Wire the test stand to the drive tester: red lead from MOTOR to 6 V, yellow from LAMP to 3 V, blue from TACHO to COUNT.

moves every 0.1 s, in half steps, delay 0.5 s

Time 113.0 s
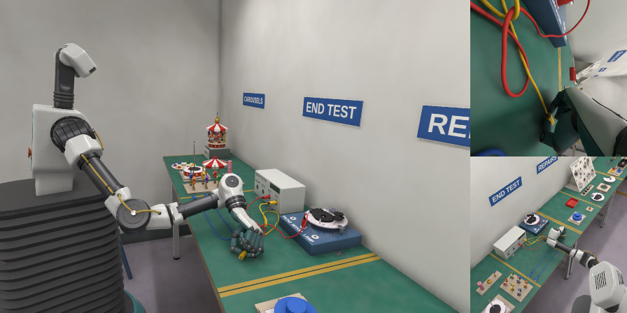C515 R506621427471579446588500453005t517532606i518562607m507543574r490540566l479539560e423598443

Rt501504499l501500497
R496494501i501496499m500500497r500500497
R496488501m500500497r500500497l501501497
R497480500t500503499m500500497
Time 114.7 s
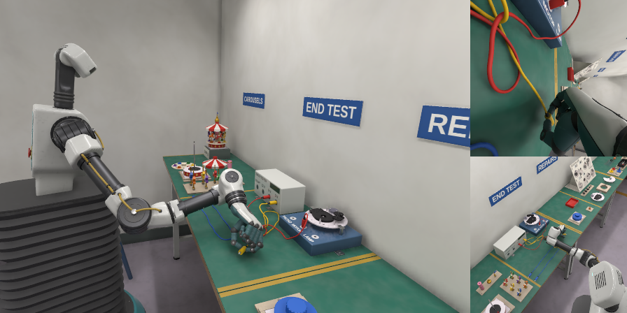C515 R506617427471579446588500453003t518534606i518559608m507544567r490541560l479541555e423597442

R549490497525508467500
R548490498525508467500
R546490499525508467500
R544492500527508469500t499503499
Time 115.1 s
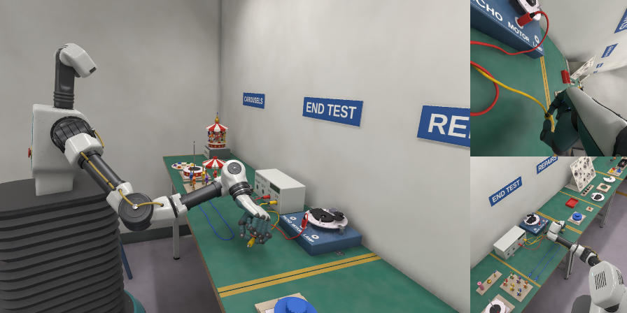C515 R514609426483588456586491449003t518533606i518558608m507544566r490542559l478541554e426592440

R542492500528508470500
R540490501528508470500
R540488501528508470500
R538488502529508469500
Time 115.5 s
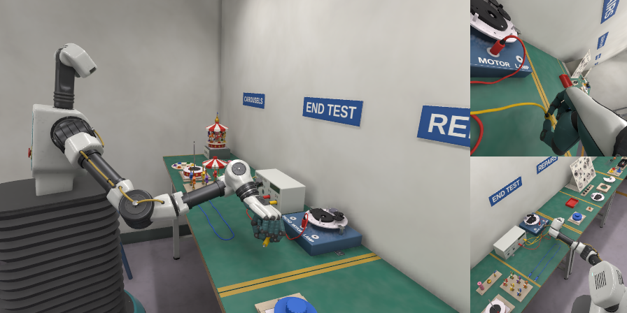C515 R525608426501596472580482442003t518533606i518558608m507544566r490542558l478541553e428589438

R537486500531508471500
R536486501532508472500
R536484501530510473500
R535484504530510473500
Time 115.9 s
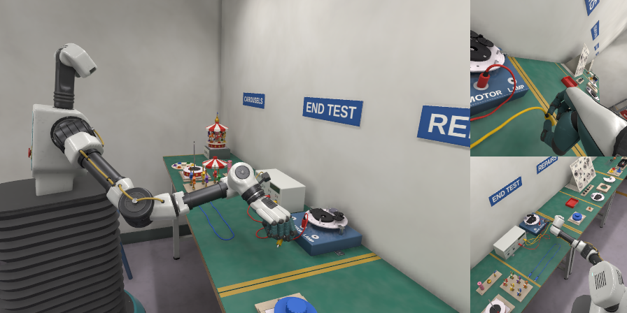C515 R535607427520597490572478434003t517533607i518558608m507544566r490542558l478541553e428587436

R532484507530508473500
R530484508533508474500
R531484509533508474500
R533484515534508475500
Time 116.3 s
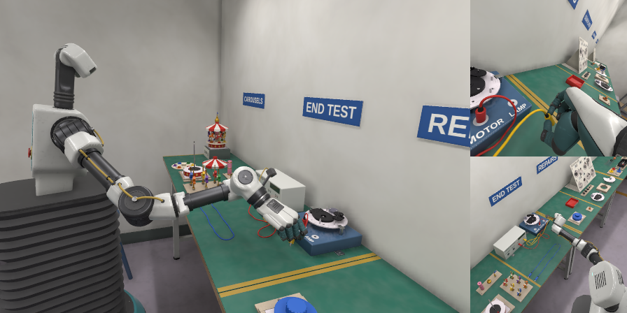C515 R543605428539592509564480426003t517533607i518558608m507544566r490542558l478541553e429585436

R536488526532508477500
R539492536531508478500
R536500543523506484500
R527504545515502489500
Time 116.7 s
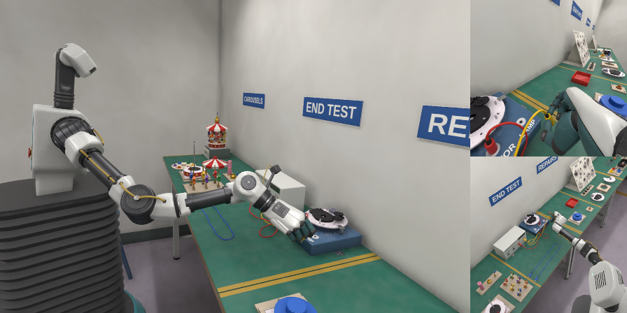C515 R551603430555580525556487418003t517533607i518558608m507544566r490542558l478541553e430585437

R513502532
R504500516t501504498
hold
hold
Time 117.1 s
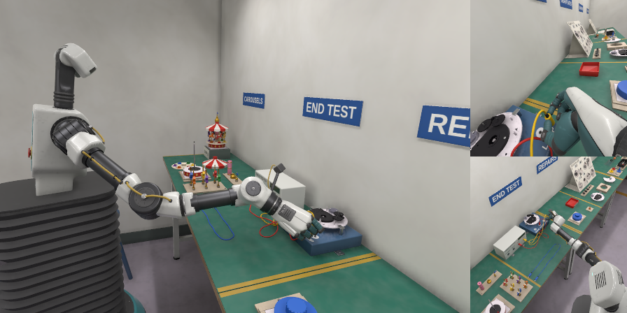C515 R560601436568563537550497414003t517533607i518558608m507544566r490542558l478541553e433585443

hold
R497500502500502500500t501505498i501495498m500500499r500501499l501501499
R498504504
R498508504m500501498r500501498
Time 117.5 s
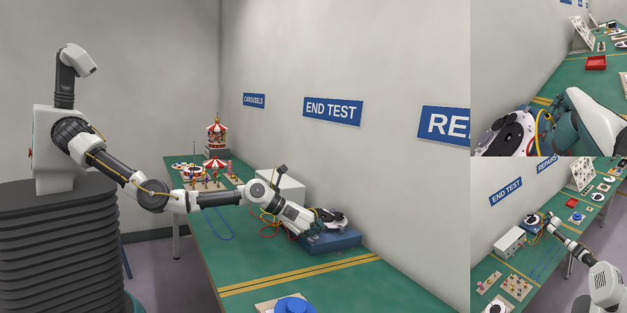C515 R564602441570560540550499413003t517533606i518558608m507544566r490542558l478541553e437584451

R496508501l500500499
R496508501
R494508499
R494504499
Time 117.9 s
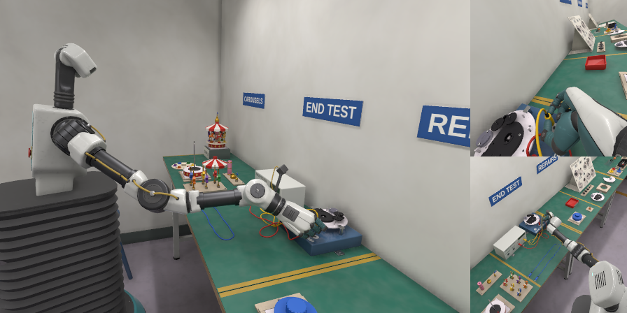C515 R564603441570560539549499413003t517534606i519558608m507544565r490542558l478541553e437584452

R490502497
Rt501506498i501493497m500500499
R493502497t500507497i501492496
Rt500508496
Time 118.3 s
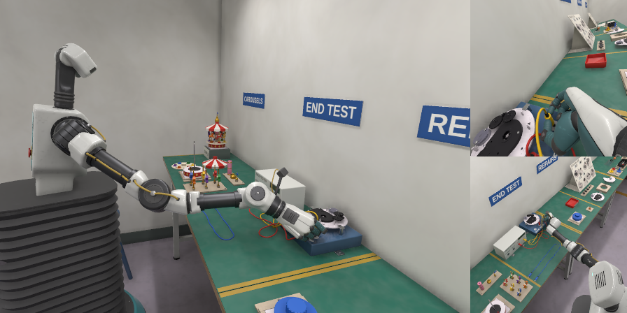C515 R564605442570560539549500413003t517534606i519558608m507545564r490543557l478541552e437584453

R496500501t501509496i502491495
Rt501510495i502490494
Rt501511495i502489494
Rl500501499
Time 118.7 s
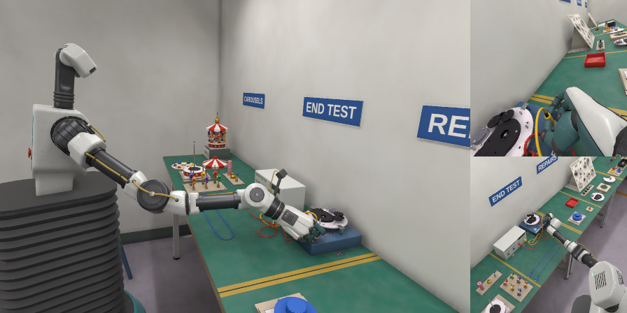C515 R563606441570560539549499413003t518534606i519558608m507545563r490543556l478541551e437585452

hold
hold
R496504501494500499500t501518490i503483489m500500501l501499501
R494510502490500497500t503527482i505475481r500500501
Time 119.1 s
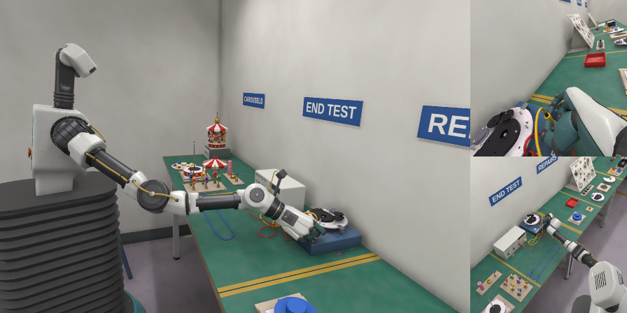C515 R563606441570560539549499413003t518534606i519558608m507545563r490543556l478541551e437585452

R494514502488500494500t503529479i506473478
R494518502488500494500r500500499
R494522502489500495500t503529478i506473477m500500499l500501499
R494524505493500497500
hold
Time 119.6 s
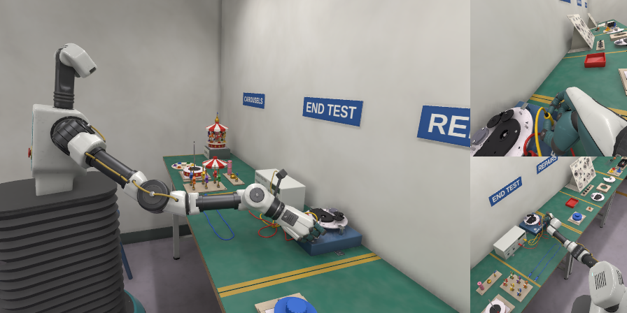C515 R563606441570560539549498413003t518534606i519558608m507545563r490543556l478542551e436585452

hold
R497502500505500504500
R497494500509500506500
R497492500
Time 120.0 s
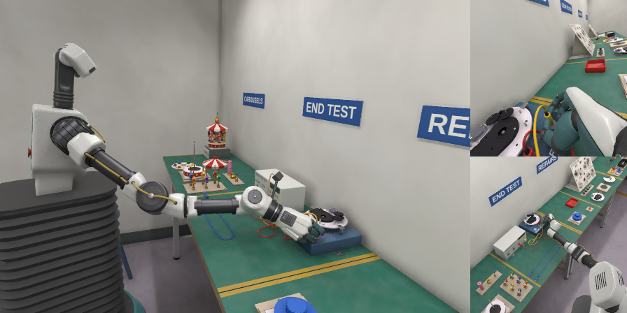C515 R563607441573559534549489414002t520535607i519558608m507545563r490543556l479541551e435587453

hold
hold
hold
hold
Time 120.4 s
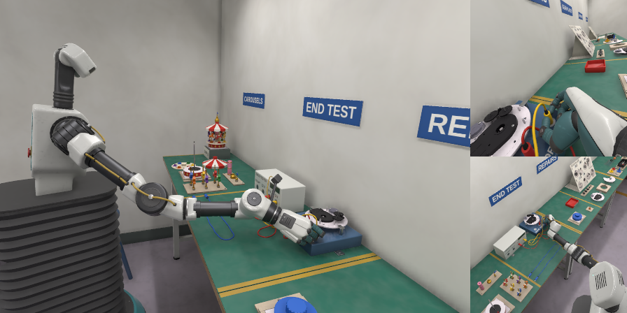C515 R563609441573559534549489414001t522536606i519559608m507545563r490543556l478542551e435588453

hold
hold
hold
Rt500525481i506473480m500500501r500500501l500500501
Rt498514490i503485490m500499505r500499504l501498504
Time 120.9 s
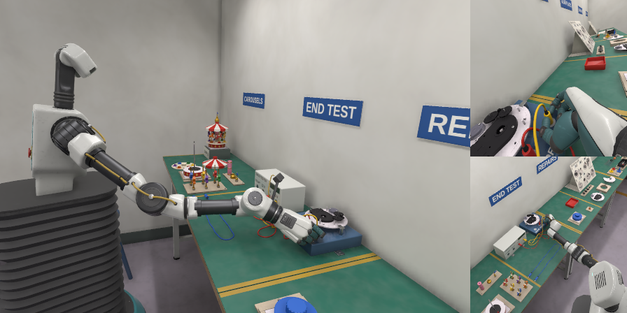C515 R563608441572560536549492413001t522536607i518559608m507545563r490543556l478542551e435587453

R496496501t496498498i500500498m499498510r500498508l501498506
Rt495492501i499507500m499500508r500499506l501498507
R493494500t495490501i498508499m500500506r500499503
R484490494t497491502i499508500r500500503l500499503
R462486481t498494500i500502500m500500502
R437482471498498501500
R423480479498494504500t499499499m500500501r500499501
R417478494496492505500t501502499r500499501
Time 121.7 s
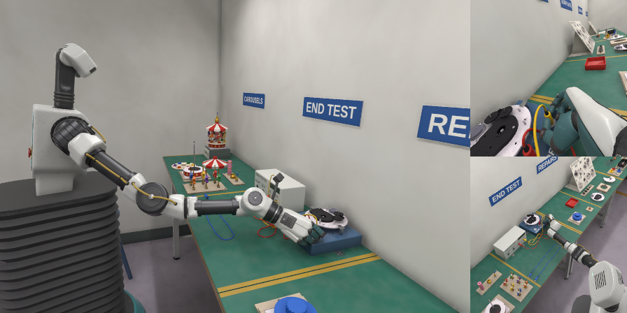C515 R563608441572560536550492413003t519534606i518561607m506543571r490541562l479540556e435587452

R418482512496488505500t501503500
R420488543494480509500
R425494577492472513500
R433502598491470514500
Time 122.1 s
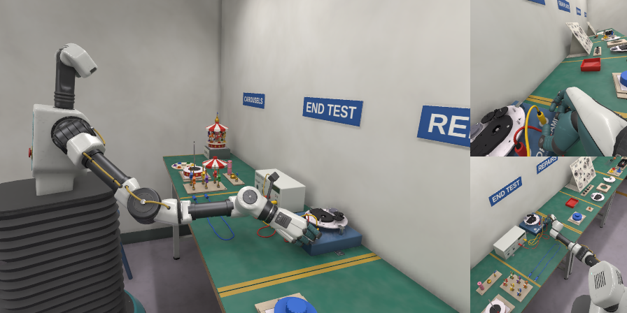C515 R557607438572560535549492413016t516525607i517567608m506544574r490541565l479539559e429590442

R441506606491468514500
R449508611491466514500
R451506609491466514500
R450506608489464513500
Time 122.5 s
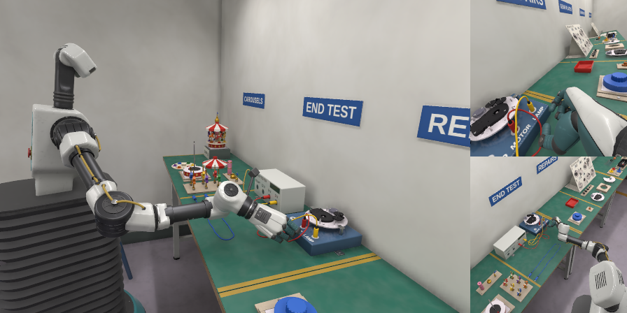C515 R541604440566564539557492418013t517527607i518566608m506544574r490540566l479539559e417583419

R446506610491462511500
R444504607491462511500
R440504605490462510500
R438502602491460509500
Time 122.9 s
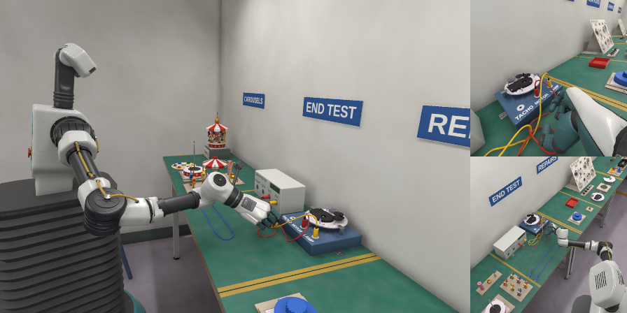C515 R529606461550572547573493432013t517527607i518566608m506544574r490540566l479539559e415581416

R434502597490460507500
R432500591490460507500
R427500587492458506500
R427498580492458503500
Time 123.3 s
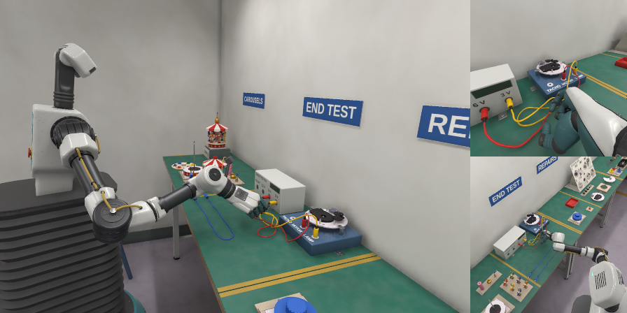C515 R518608482532579552588496453013t517527607i518566608m506544574r490540566l479539559e415593425

R425496574492458503500
R424496569491458501500
R424496565493458500500
R422500559494458499500
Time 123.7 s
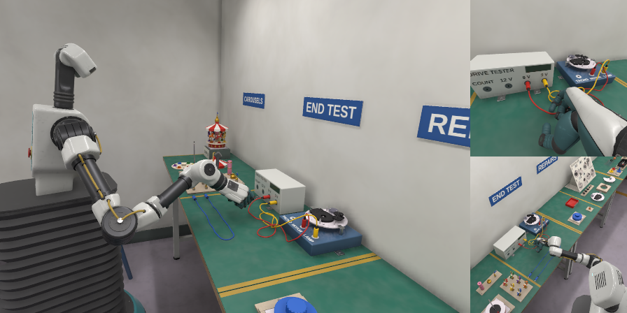C515 R504610502513584552598498478013t517527607i518566608m506544574r490540566l479539559e414603437

R424504555494460499500
R437512543494468499500
R453518534496476498500
R472516520499486498500
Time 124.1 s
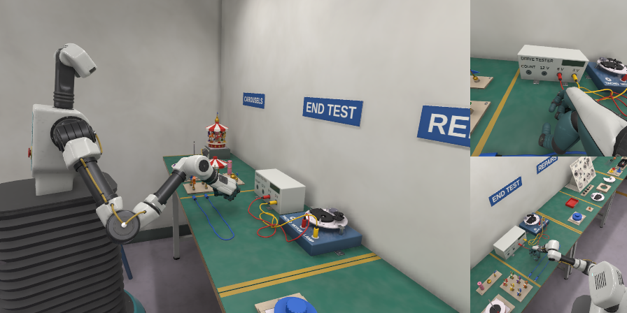C515 R489610517497587549600500507013t517527607i518566608m506544574r490540566l479539559e411609447

R487506509
hold
R498496501500500500500
hold
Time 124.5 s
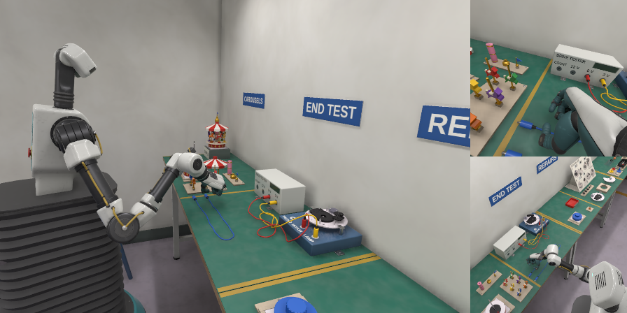C515 R475611527485589543594500533013t517527607i518566608m506544574r490540566l479539559e407615457

hold
R497498502
R493506515
R489514525497500500500
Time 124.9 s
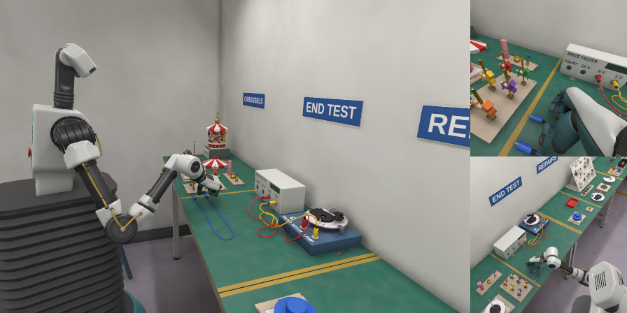C515 R471614530483589541592499539013t517527607i518566608m506544574r490540566l479539559e404617460

R488522528
R491526519497502500500
R494526509
R497522502
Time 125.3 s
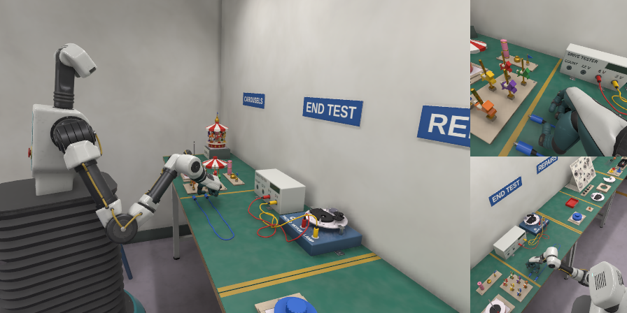C515 R471614530483589541592499539013t517527607i518566608m506544574r490540566l479539559e404617460

R497512502
R498506501
hold
hold
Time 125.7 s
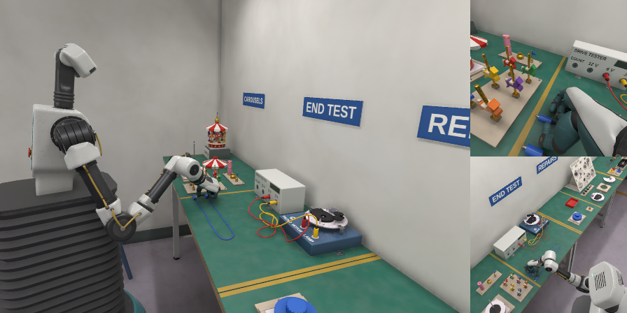C515 R470619535483590540592500538013t517527607i518566608m506544574r490540566l479539559e399620469

hold
Rt500503500i500495500
hold
Ri500495500
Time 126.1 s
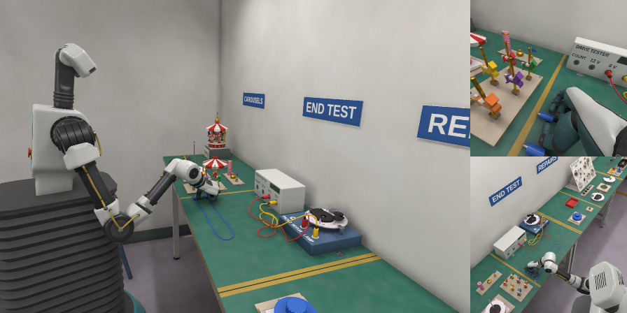C515 R470622535484590540593500538013t517527606i518566608m506544574r490540566l479539559e397621470

Rt500503500i501495500
Rt500503500i501495500
Rt500499500i501495500
Rt499497500i500495500
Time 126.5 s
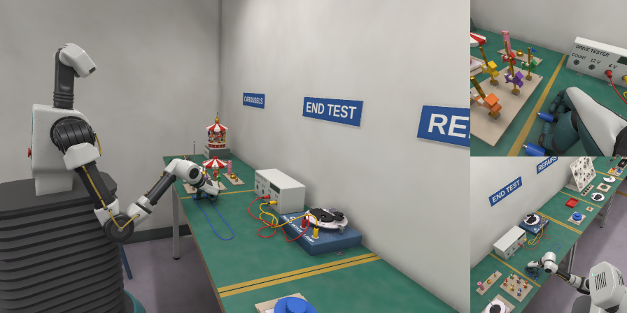C515 R470622535483590540593500538011t518528606i518564608m506544574r490540566l479539559e397621470

Rt500501499i500499499
Rt500504499i500498499m500500497r500500498l500501498
Rt500505499i500499499r500500497l501500497
R497494500t500504499i500497499m500500497
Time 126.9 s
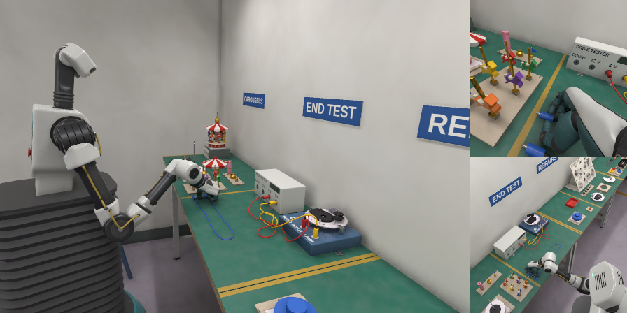C515 R470622535484590540593500538005t518532606i519559608m506544574r490540566l479539559e397621470

R497488500t500503499m500500497r500500497l501501498
R498480501t500502499m500500497r500500497l500500498
R498474501t500501500i501497499m500500497l500500498
R497476500m500500498r500501498l500501498
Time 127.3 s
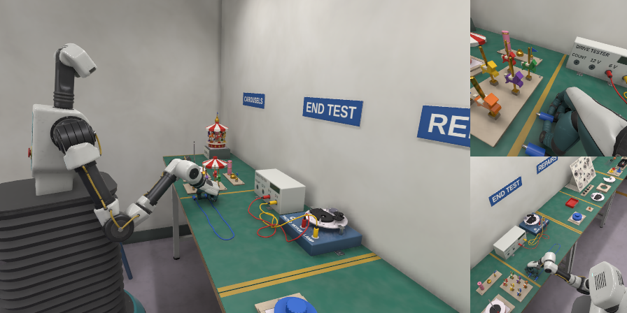C515 R470622535484590540593500538003t518532606i519557607m507544573r490540565l479539558e397621470

R497484500l500501499
Ri500497498
hold
hold
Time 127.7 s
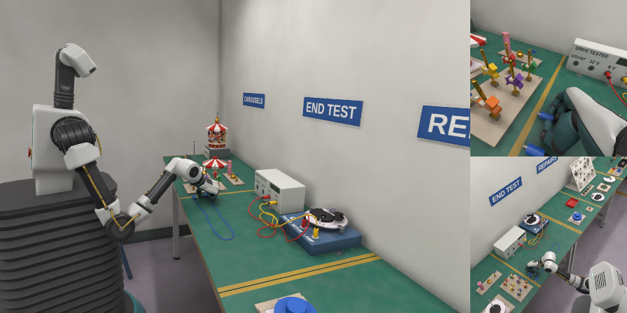C515 R470620535483590540593500538002t518533606i518558608m507544569r490540561l479540555e397621470

hold
R500468500t500501499l500500501
R505438494t500502498i501496498r499501500
R517410483498496494500m500500499r499501499l500500499
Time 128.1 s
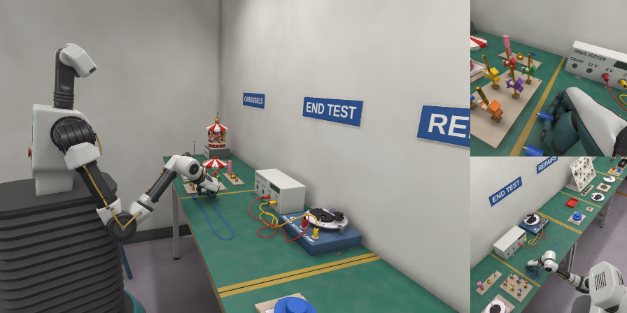C515 R470618535484590540593500538003t518533607i518558608m507544567r491541560l479540554e399620471

R531402471495492489500
R541410461490488483500m500500498r500501498
R546428457485482476500
R544448458483478470500
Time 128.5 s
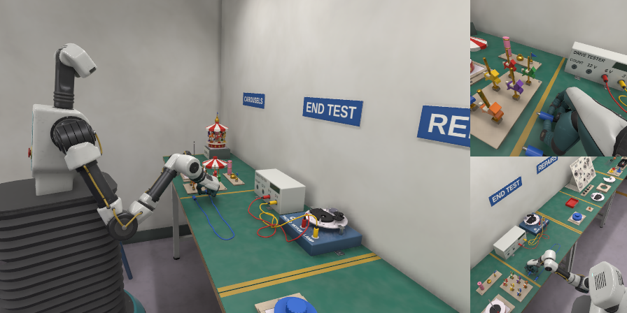C515 R470614535484590540593500538003t518533607i518558608m507544567r491541560l479540554e400620471

R540460464484478467500
R537470466484478467500t500502499i501495498l500501499
R537474466484478467500t500503498i501494497m500501499r500501499
R538476463482478468500t500504498m500501498r500501498l500501498
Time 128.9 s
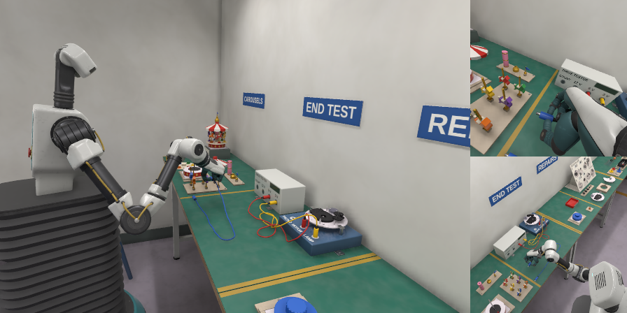C515 R477597528489593535590494543002t518533606i519558608m507544566r490542559l478540553e414612465

R538480463482478468500t500505497i501493496
R539482462484478467500t500506497
R541484461484478467500i501492496m500500499
R541484458484480467500
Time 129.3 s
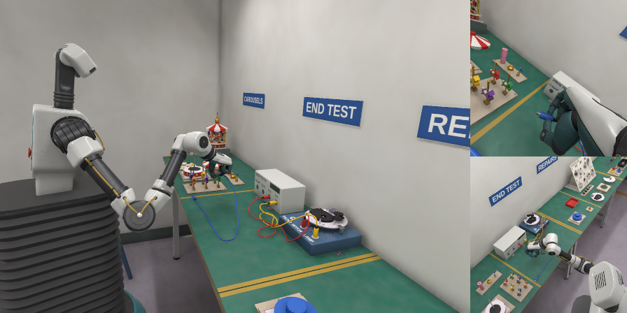C515 R486590520505597523579482558002t518533606i519558608m507544565r490542558l478541553e422604455

R542486460482478468500
R544488458482478468500
R544490458484478467500
R546492457484478467500
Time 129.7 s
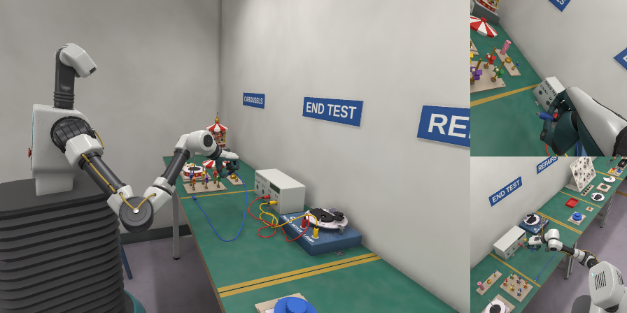C515 R495587512524596514564474572002t518534606i519557608m507545564r490543556l478542551e424597444

R544492458484478467500
R546494457482478468500t500505497i501494497
R544496458482478468500t500504497i501495497
R544498458484478467500t500501499i500497499
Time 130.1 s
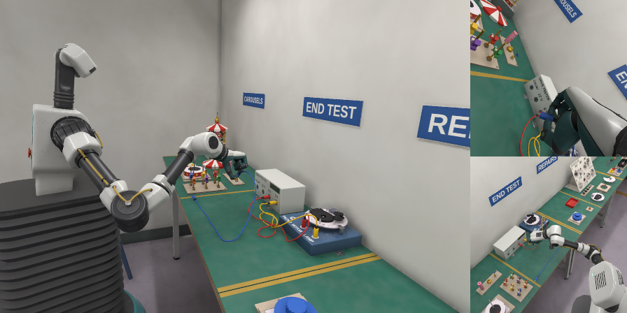C515 R505585503543590508546471584002t518534606i518557608m507545563r490543556l478542551e425588432

R544498458484478467500i501497498m500500501
R544500458484478467500r500500501l501500501
R544502461482478468500i501496498m500500502r500499501
R545504460482478468500
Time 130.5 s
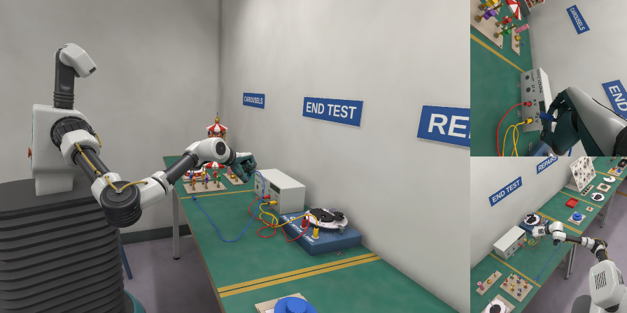C515 R515584495560579506526474593002t518534606i518557608m507545563r490543556l478542551e423577421

R550506459482478468500
R559514452482480468500
R568524451483482470500
R572538456488486479500
